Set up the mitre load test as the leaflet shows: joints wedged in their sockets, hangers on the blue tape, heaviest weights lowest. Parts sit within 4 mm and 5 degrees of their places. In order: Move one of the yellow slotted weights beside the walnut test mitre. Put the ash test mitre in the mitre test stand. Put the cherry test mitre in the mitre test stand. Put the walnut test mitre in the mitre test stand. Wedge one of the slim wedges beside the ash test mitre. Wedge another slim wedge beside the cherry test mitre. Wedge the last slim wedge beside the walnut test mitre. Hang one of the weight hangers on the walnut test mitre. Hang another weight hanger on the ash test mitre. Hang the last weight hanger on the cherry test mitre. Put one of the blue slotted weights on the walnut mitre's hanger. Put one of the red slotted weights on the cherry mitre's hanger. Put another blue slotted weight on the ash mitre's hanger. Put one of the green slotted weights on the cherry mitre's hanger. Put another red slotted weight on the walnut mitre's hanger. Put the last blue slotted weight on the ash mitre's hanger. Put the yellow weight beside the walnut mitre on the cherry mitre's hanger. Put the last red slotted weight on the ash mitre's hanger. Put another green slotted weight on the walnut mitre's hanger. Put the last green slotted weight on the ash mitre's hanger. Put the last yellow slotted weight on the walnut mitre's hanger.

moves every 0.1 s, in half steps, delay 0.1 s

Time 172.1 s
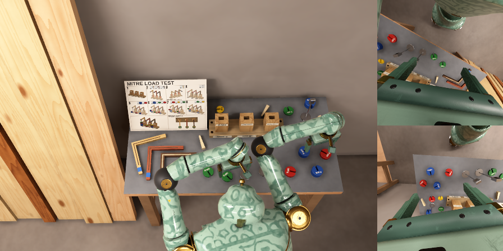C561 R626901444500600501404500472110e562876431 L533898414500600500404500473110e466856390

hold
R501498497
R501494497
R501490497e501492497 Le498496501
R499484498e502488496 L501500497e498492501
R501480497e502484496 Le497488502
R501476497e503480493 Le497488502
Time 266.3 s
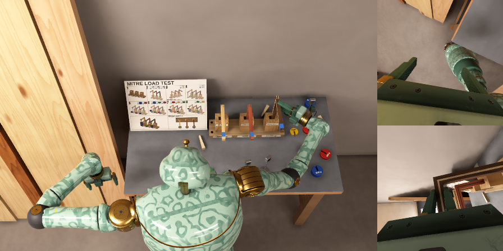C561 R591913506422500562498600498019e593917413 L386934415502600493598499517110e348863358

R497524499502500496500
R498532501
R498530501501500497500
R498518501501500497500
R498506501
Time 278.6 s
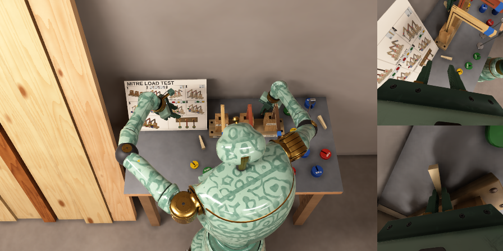C561 R582980534470595491582520446009e622914471 L472915499554582520531503405040e426859418

R487388494510494496500
R484378493511494495500e540456508
R484372493513492494500e536450513
R483372492513492494500e529444520
R481372493515492493500e524440523
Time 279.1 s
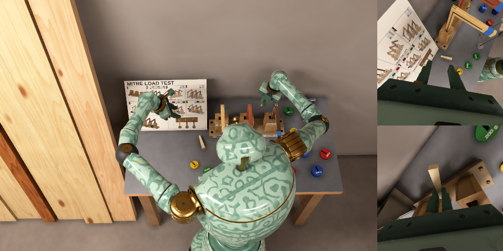C561 R579951533474597500585523452009e633904472 L472915499554582520531503405040e426859418

R480376494516492495500e516442525
R474384493517492494500e507450526
R466394491521490492500
R457408487524488490500
R448422485529488489500
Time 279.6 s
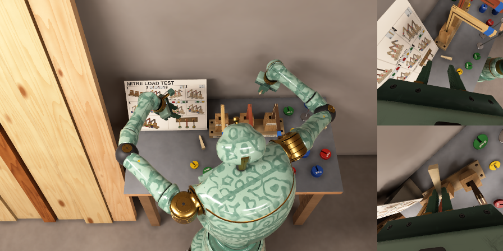C561 R572920531480597514590524463009e636890479 L472915499554582520531503405040e426859418

R437436483533486489500
R429448481537486488500
R420462477541484486500
R410472474544482484500e425518538
R399484471548480482500e411520539
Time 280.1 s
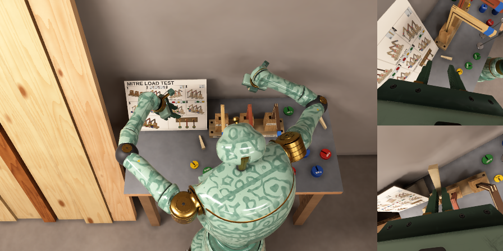C561 R556904526488590542596522481009e626887487 L472915499554582520531503405040e426859418

R391496469550480483500e403510537
R384504466554478480500e393512532
R381506461555476482500e380530516
R382510458555476482500
R382518458552478481500
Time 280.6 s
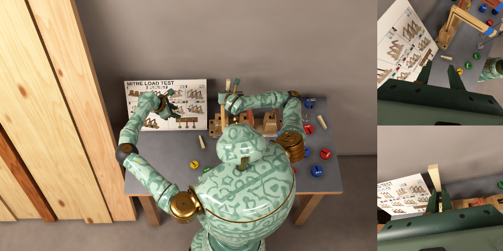C561 R527904517490564576600507507009e599891496 L472915499554582520531503405040e426859418

R388532461545480481500
R398548465540482482500
R408566470533482484500e416484494
R416580475524484485500e420482489
R423592480517486485500e422490481
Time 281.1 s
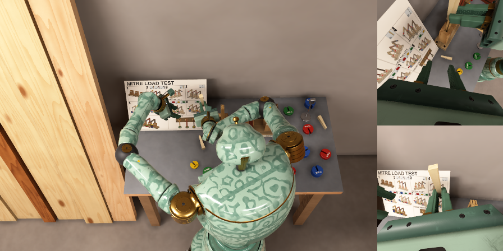C561 R499913508483531594596485522009e571896493 L472915499554582520531503405040e426859418

R431594484512488485500
R450576489510490489500
R469550491505494492500
R486526497
hold
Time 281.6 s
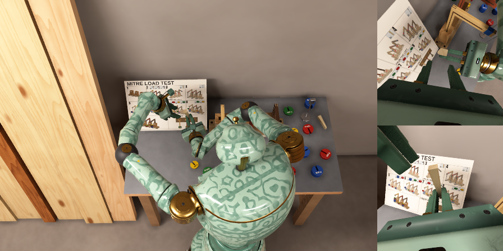C561 R483933504477520595592472528009e554896486 L472915499554582520531503405040e426859418

hold
R503500501500500500500
hold
L504500500
L518510503502498503500
L531520509504498507500
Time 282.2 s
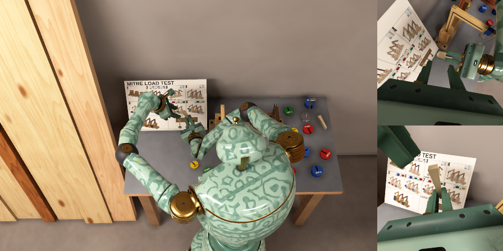C561 R482934504476520595591471529009e554896486 L472915499554582520531503405040e426859419

L532524510503498505500
L527526509
L518522505
L511516503501500502500
hold
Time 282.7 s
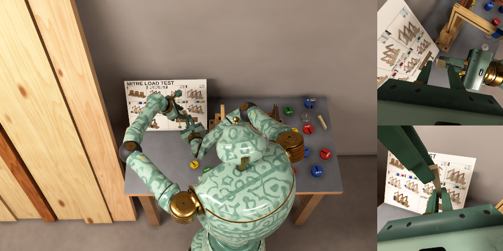C561 R482934504476520595591471529009e554896486 L479921502551583522532505405040e429861422

hold
hold
L500500500500500500460
L500500500
hold
